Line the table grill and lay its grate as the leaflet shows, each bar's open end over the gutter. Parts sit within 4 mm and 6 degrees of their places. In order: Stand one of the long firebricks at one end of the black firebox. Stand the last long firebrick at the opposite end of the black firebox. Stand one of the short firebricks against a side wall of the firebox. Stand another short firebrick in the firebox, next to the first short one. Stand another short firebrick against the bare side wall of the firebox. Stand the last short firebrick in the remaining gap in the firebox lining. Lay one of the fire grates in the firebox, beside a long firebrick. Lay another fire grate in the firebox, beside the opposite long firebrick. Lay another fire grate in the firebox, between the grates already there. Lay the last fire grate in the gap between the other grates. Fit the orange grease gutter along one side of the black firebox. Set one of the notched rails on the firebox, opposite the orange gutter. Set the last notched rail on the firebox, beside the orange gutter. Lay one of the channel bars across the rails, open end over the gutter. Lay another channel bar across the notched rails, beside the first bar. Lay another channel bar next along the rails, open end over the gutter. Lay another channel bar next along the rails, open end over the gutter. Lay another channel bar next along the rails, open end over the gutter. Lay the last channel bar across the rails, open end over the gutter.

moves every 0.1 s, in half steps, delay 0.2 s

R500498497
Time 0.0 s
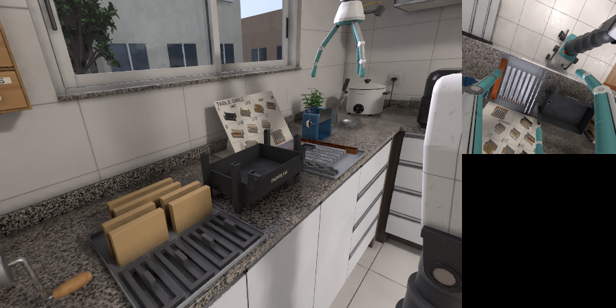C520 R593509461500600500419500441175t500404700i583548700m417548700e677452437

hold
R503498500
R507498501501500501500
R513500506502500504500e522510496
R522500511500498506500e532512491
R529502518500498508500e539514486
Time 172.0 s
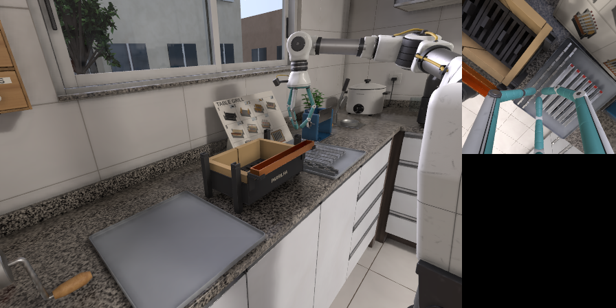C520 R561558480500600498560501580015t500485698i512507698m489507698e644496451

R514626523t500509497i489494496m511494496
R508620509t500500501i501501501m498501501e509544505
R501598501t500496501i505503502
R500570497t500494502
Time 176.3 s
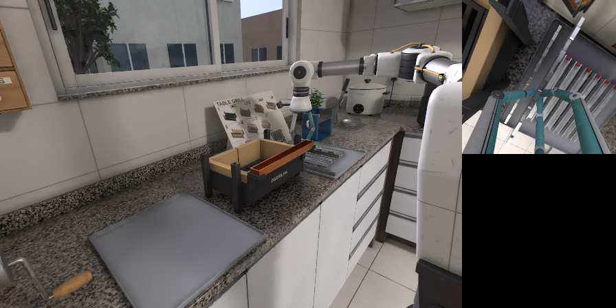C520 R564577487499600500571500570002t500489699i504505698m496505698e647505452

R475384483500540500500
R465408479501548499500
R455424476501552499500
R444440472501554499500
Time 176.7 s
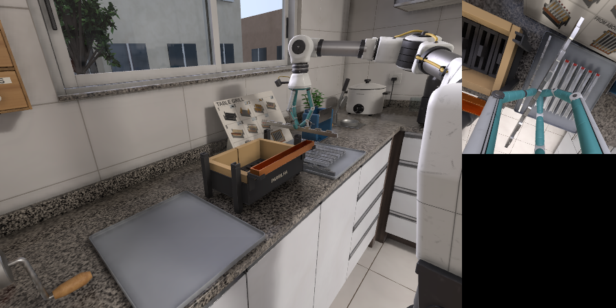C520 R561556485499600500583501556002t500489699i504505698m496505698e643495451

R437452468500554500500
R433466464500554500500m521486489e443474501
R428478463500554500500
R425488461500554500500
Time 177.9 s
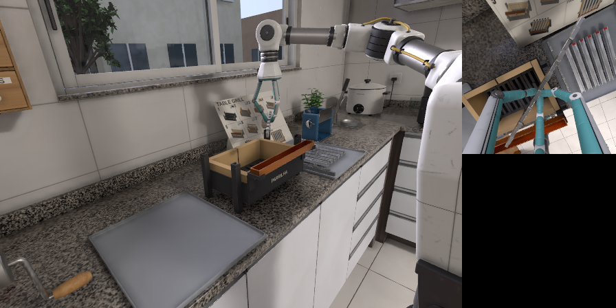C520 R531548471500600500597500477002t500489699i504505698m496505698e618487450

R424500462501554501500e431492487
R423502461501554501500e431492484
R420506458501552501500e428494482
R418512457501544501500
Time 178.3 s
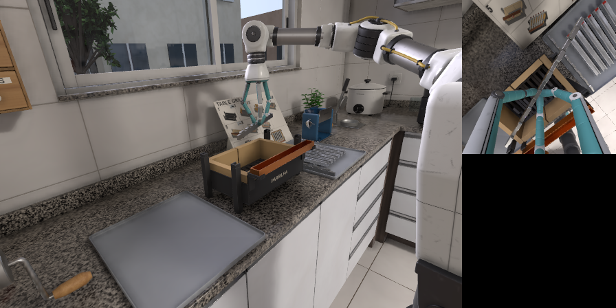C520 R519548466500600500587500450002t500489699i504505698m496505698e608486449

R418520457501536501500
R434524466
R459524477500512500500
R479516487
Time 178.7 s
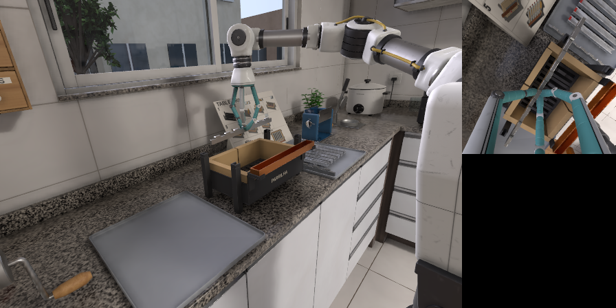C520 R507551460500600500573500431002t500489699i504505698m496505698e596485446

R494510495
R498502496
hold
hold
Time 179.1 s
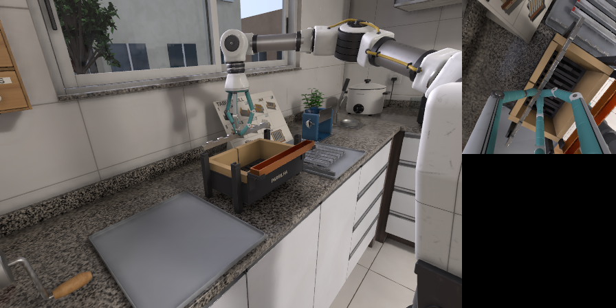C520 R503554459500600500570500429002t500489699i504505698m496505698e591486445

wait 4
R500496494
hold
hold
hold
R501498496
R502502494501502501500
R502504494503502503500
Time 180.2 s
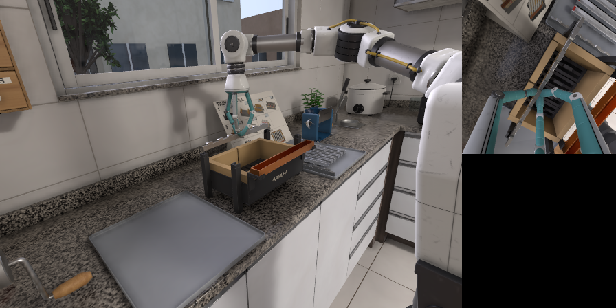C520 R503555458500600500570500429002t500489699i504505698m496505698e592487445

R502506494
R500504494
R497502497
R496500499
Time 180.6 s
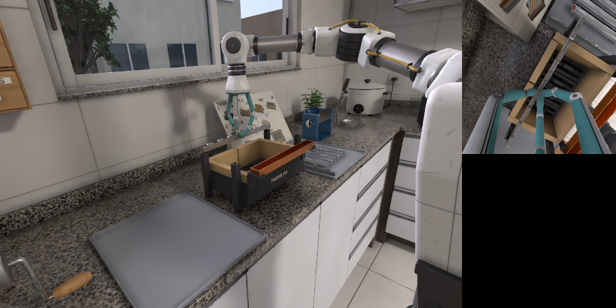C520 R503556458499600501570501428002t500489699i504505698m496505698e593487445

R497500500
hold
R501498496
R504498493
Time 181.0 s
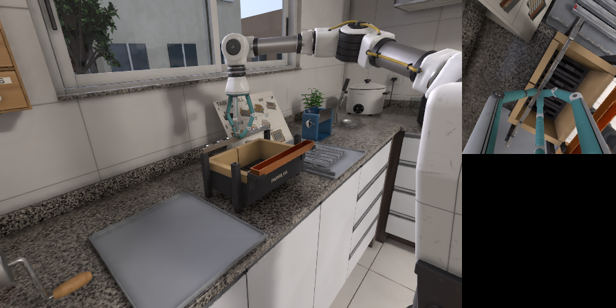C520 R503557458499600501570502428002t500489699i504505698m496505698e592487445

R505498491
R502500494
R500504497
R498506496
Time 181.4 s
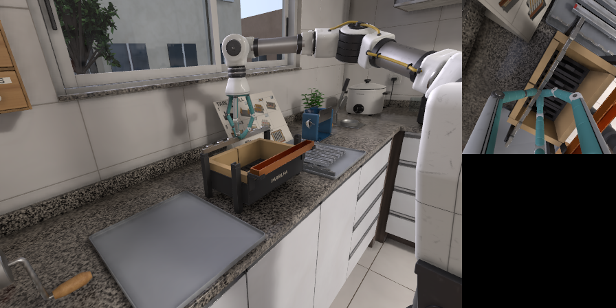C520 R503557458499600501570502428002t500489699i504505698m496505698e593488446

R498508496
hold
R500502497
R500498497
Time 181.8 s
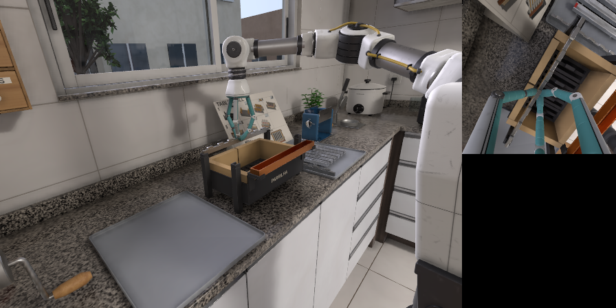C520 R503559458499600501570502428002t500489699i504505698m496505698e593488446

hold
hold
R500498497t500510496i490493495m511492495
Rt500499500i500499500m500499500
Ri501500500m499500500
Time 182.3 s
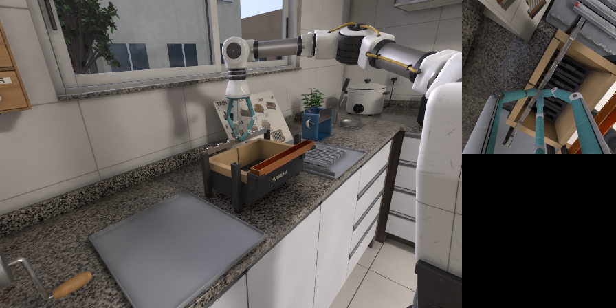C520 R503559458499600501570502428002t500489699i504505698m496505698e593489446

Rt500499500i501500500m499501500
Rt500499500i501501500m498501500
Rt500498500i502501500
Rt500497500i503501500m497501500
Rt500499500
Rt500501500i501500500m499500500
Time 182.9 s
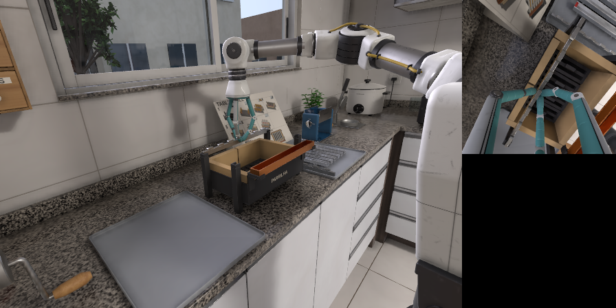C520 R503559458499600501570502428009t500486699i507507698m494507699e593489446

Rt500501500i503501500m496501500
R500492497t500499501i504501501m496501501
R500480497m495501501
R500454497i503500501
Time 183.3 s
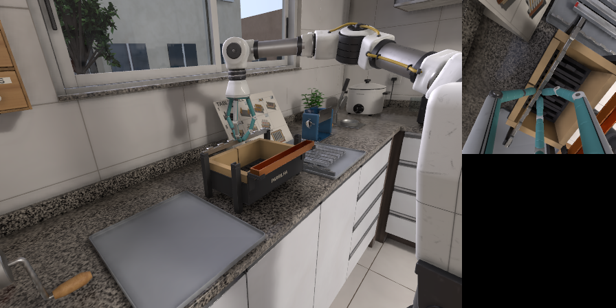C520 R503559458499600501570502428014t500486699i510508698m490508699e593489446

R501422496501502501500
R511404499500510500500m499500500
R526402507500524500500
R545422513500536500500
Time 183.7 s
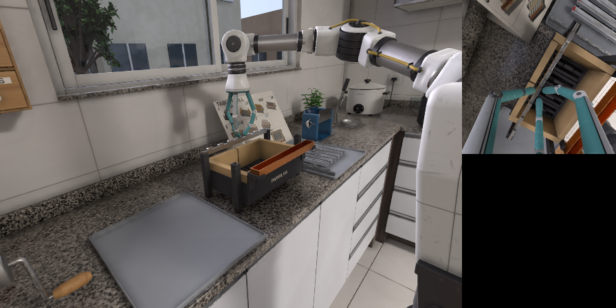C520 R503553458498600501569502428019t500484700i514508699m486508699e593487445

R556446521500546500500
R565472523500550500500
R568490523499552499500
R569504524499554499500
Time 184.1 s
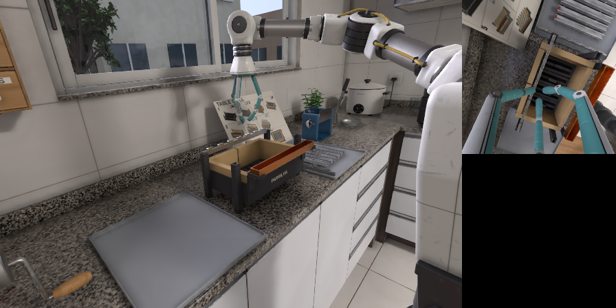C520 R509541461498600502555502417019t500484700i514508699m486508699e597481444

R568510526499554499500
R567514524500554500500e560498511
R567518524500554500500
R566520522499552499500
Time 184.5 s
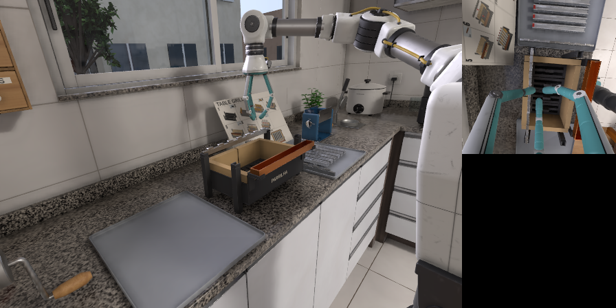C520 R520542465499600501530501404019t500484700i514508699m486508699e607480446

R565522523499554499500
R567522524499554499500
R565522523500554500500
R565524523500554500500
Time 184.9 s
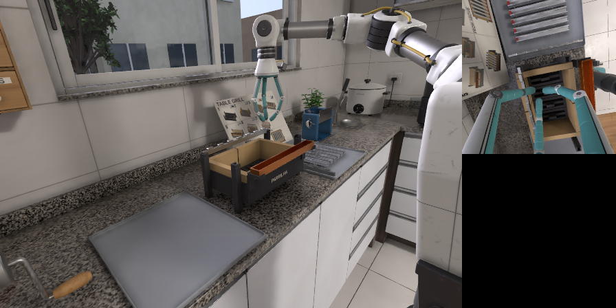C520 R530545469499600501502501400019t500484700i514508699m486508699e616480448

R565526523500552500500
R565528523499552499500
R562532523499554499500
R562536520499554499500
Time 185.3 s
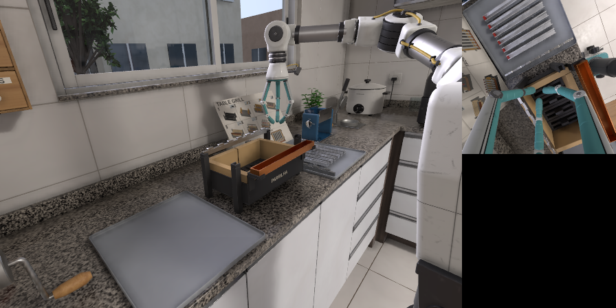C520 R540549473499600501473501404019t500484700i514508699m486508699e626482449

R558540519500554500500
R555550519500552500500
R555566519500552500500
R549590517500544500500e541534505
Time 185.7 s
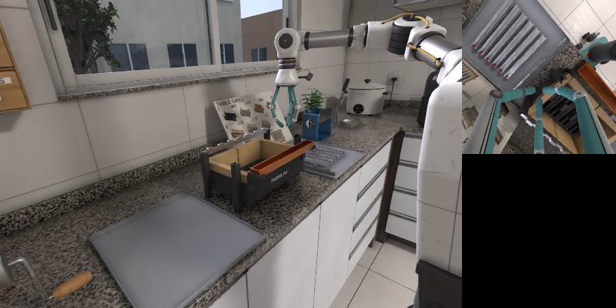C520 R550555477500600500447500415019t500484700i514508699m486508699e634485449

R539614513500530500500
R526626507
R513626501
R505606497
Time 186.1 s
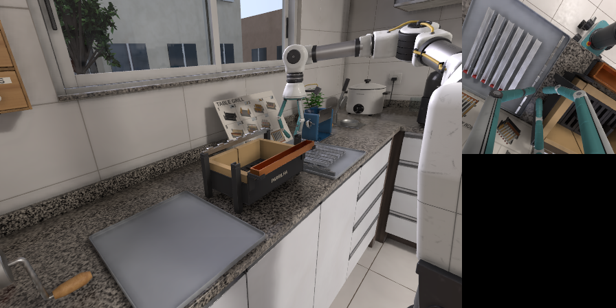C520 R557569480500600500430500429019t500484700i514508699m486508699e641489450

R501576496
R501546496
R500524497500500500500
R500512497
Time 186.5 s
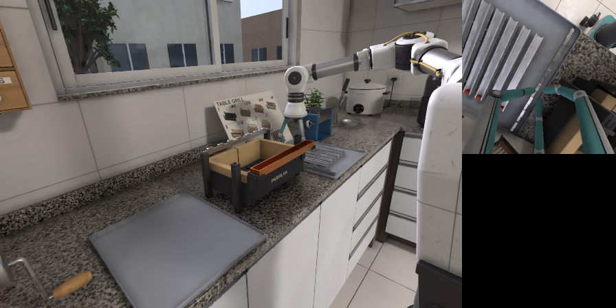C520 R558585480500600500429500430019t500484700i514508699m486508699e641496451

hold
hold
hold
hold
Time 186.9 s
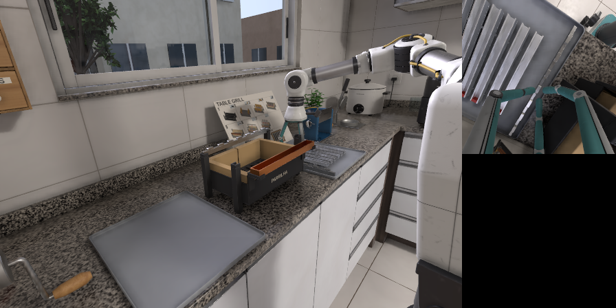C520 R558588480500600500429500430019t500484700i514508699m486508699e641498452

R498504496
R498514496
R498526496
R500534497
R500534497
R500528497t500504500i498499500m502498500
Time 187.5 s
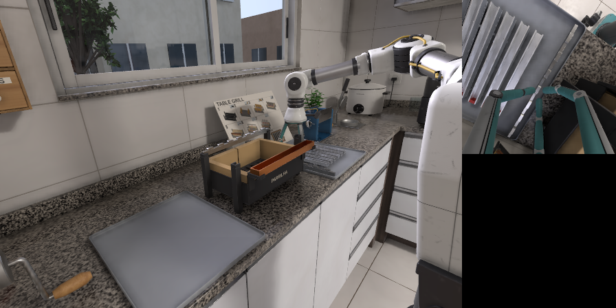C520 R558590480500600500429500430019t500484700i514508699m486508699e641499452

R500520497t500506500i496498500m504497500
Rt500506499
Rt500501499i496498500m504498500
Rt500505498i496497498m504498498
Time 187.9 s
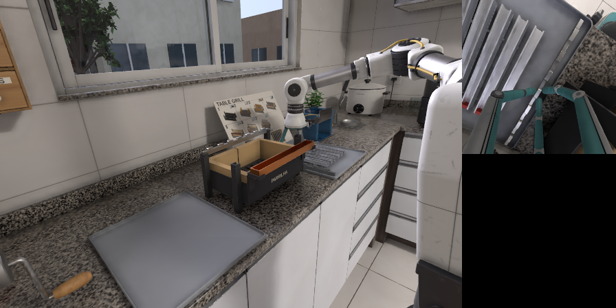C520 R558595480500600500429500430014t500487700i512507699m488507699e640501453

Rt500513495i488492494m513492494
Rt500521492i480487490m520487490
Rt500523491i481486490m519485490
Ri484486491m516485491
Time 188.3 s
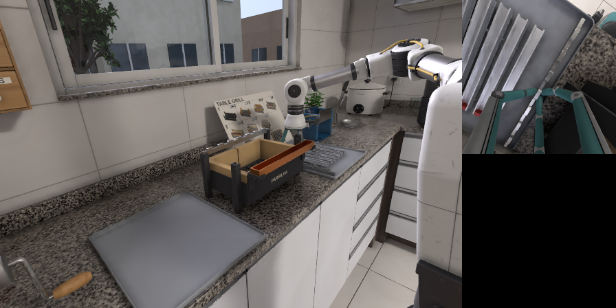C520 R558596480500600500429500430006t500489699i507506698m493506698e640501453

R498496496t500521492
R498486496i485485492
R498470496m515484492
R498444496e505476494
R500414497
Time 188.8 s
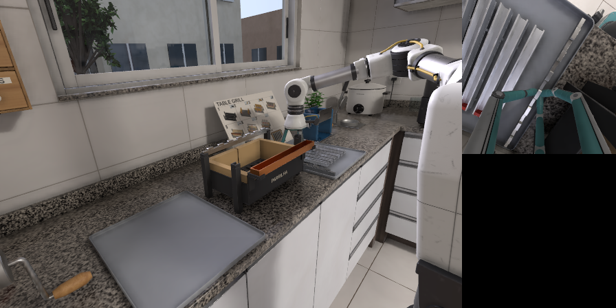C520 R558595480500600500429500430003t500490699i504505697m496505697e640501453

R498384496i486484491m514483491
R498362496
R498348496
R498344496500498500500m513483491
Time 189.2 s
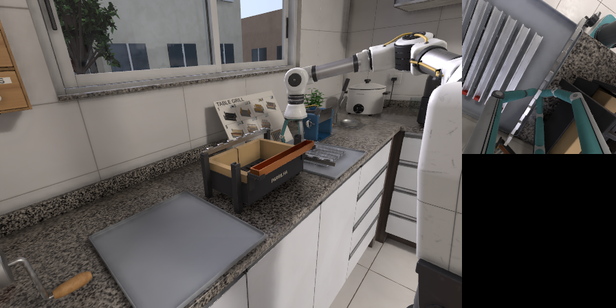C520 R558583480500600500429500430002t500489699i504504697m496504698e641496452

R497350492501488499500i487483492e496448483
R494360486501478499500e491450484
R489384479501464499500e488458487
R484408473500456500500i488483492m512483492e487470491
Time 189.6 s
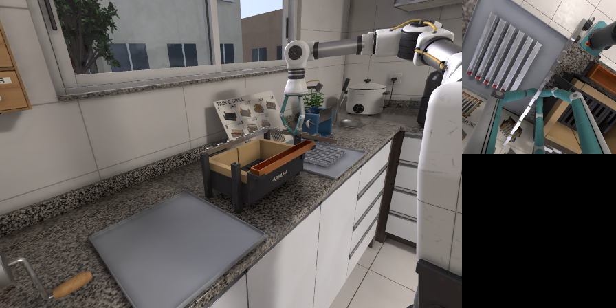C520 R558558480500600500432500427002t500489699i504504697m495504697e642487449

R478432464500450500500e486480495
R475450456500448500500e484484497
R469464448500448500500t500523491i489483493m511482492
R467476444500448500500
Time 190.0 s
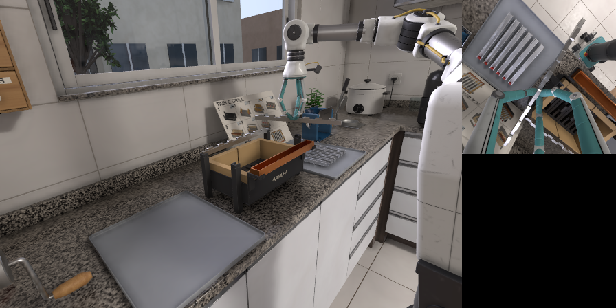C520 R556547477500600500449500414002t500489699i504504697m495504697e640483447

R464486441500448500500
R464492441500448500500
R462498440500446500500i490483493m510482493
R462498440500446500500
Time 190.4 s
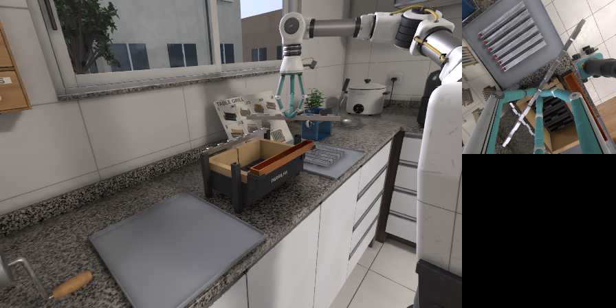C520 R551544469500600500474500403002t500489699i504504698m495503698e637481447

R464500438500446500500
R464500441500448500500i491482493
R464498438500448500500i492482493m509481492
R464498441500448500500e473496500
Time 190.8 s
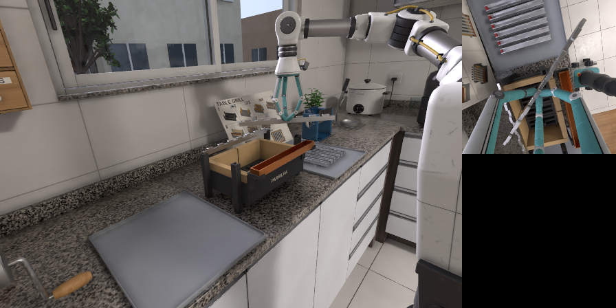C520 R544545459500600500506500400002t500488699i504504698m495503698e632481448

R464500438500448500500
R462500440500448500500
R462502440500448500500
R464504441500448500500
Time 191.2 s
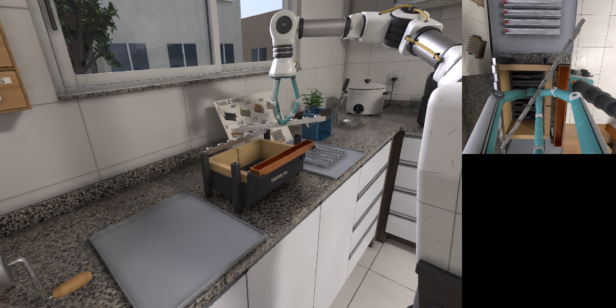C520 R539545451500600500530500405002t500488699i505503697m495503698e628480448

R464506438500446500500t500524490m508482493
R464510438499448501500
R461522436499456501500
R462534437499466501500
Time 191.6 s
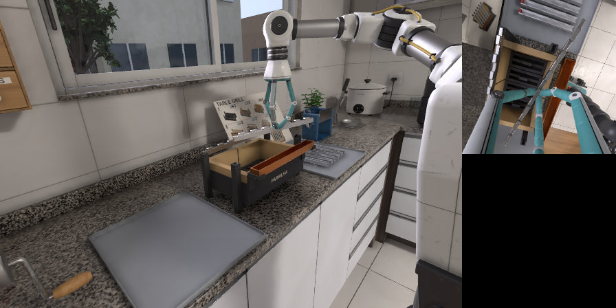C520 R533547442500600500558500419003t500488699i505503697m495503698e621480448

R472536451500478500500
R483530468
R492520482
R498510493
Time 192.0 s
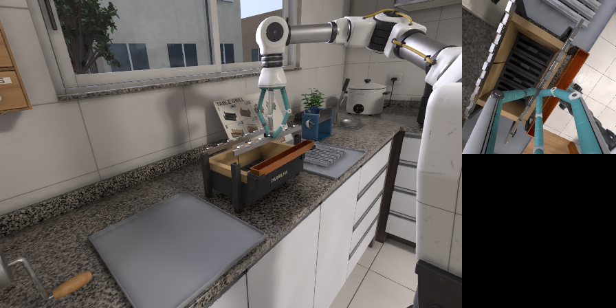C520 R528552434500600500569500428002t500488699i504503697m495503698e617482448

hold
R500498497
hold
hold
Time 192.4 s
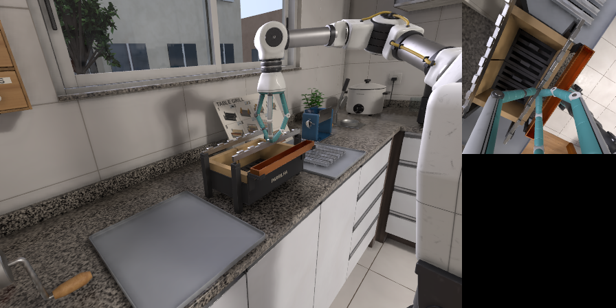C520 R528554433500600500570500429002t500488699i504503697m495503698e615483449

R500498497501498501500
R500500497
R498500496503496503500
R500500494e506498500
R501500493503498503500e508498499
R504500493e508498499
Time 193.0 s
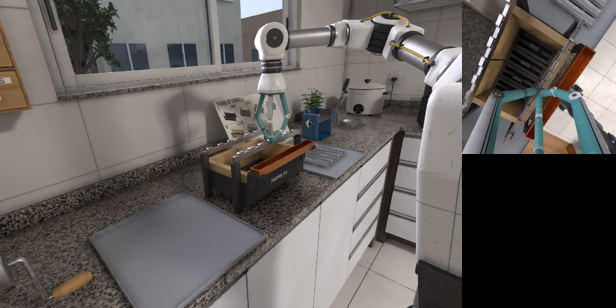C520 R528555434499600500571501429002t500488699i504503697m495503698e616483449

R504500493e509504502
R504500493e504502501
R501500496
R499500499
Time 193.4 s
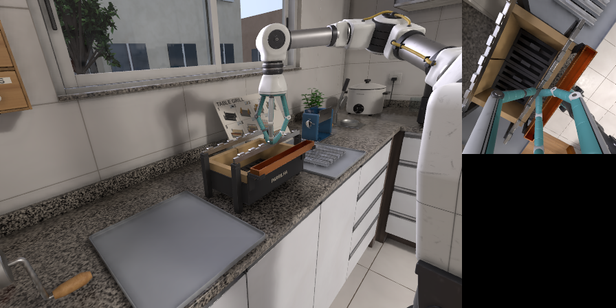C520 R528556433498600501571502430002t500488699i504503697m495503698e616483449

R497498500
R494498500t500525490i493483494
R497500497
R498504496
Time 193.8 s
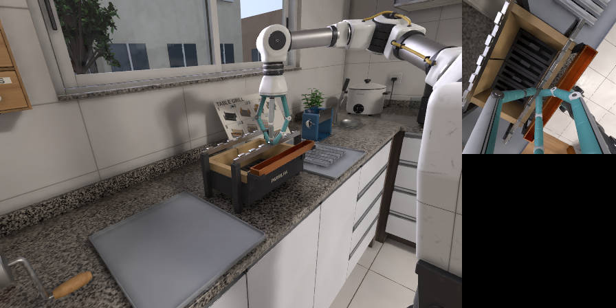C520 R528556433498600501571502430002t500488699i504503697m495503698e617483449

R501506496
R501506496
R501504496
hold
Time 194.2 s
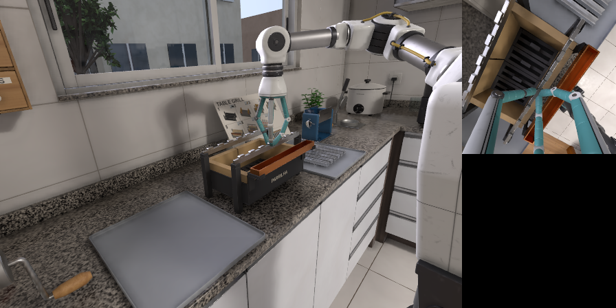C520 R528558433498600501571502430002t500488699i504503697m495503698e616483449

hold
hold
R500500497t500519492i493490495m508490495
Rt500507498i498496499m502496499
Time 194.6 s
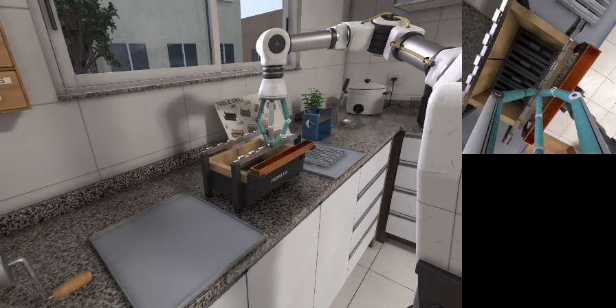C520 R528558433498600501571502430003t500488699i504503697m495503698e616484449

Rt500499500i501500500m499500500
Rt500498500i501500500m499500500
Rt500498500i502500500m498500500
Rt500498500i502501500m498501500
R498498496t500497500i503501500m497501500
Rt500498500i503501500m497501500
Rt500501500
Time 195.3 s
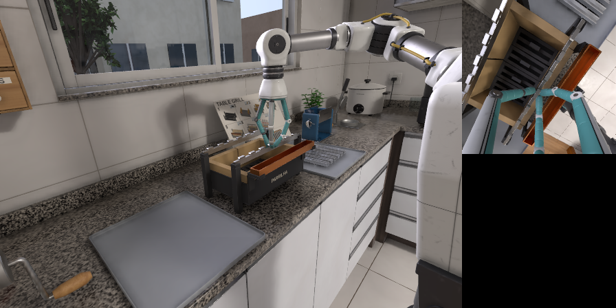C520 R528559433498600501571502430009t500484700i507505698m492505698e616484449

Rt500501500i503501500m498501500
R500496497i504502501m497502501
R500486497m497502501
R501472499500498500500t500498500i505503501m495503501
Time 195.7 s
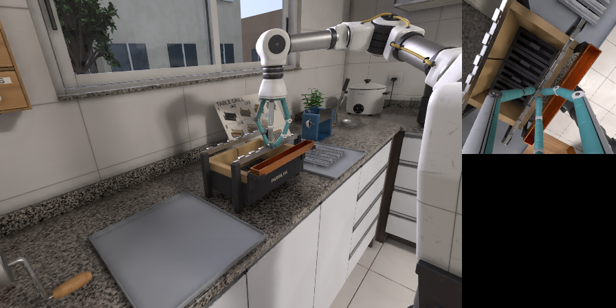C520 R528559433498600501571502430015t500484700i511507698m489506698e616484449

R508452509500492500500t500492500i509505501m491505501
R517438523500484500500
R529440539500474500500
R539452553500464500500
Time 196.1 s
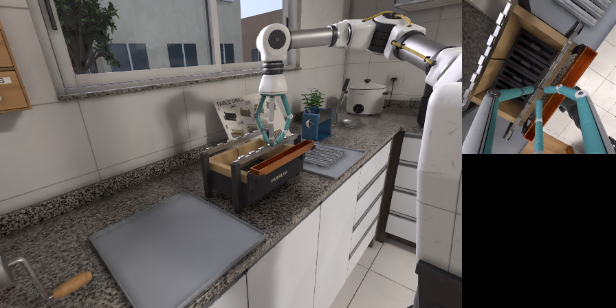C520 R528554434498600501573502431029t500478700i518511699m482510700e617483449

R545470561499456499500
R546484565500450497500
R546496565500448497500e549518506
R548502564501448499500
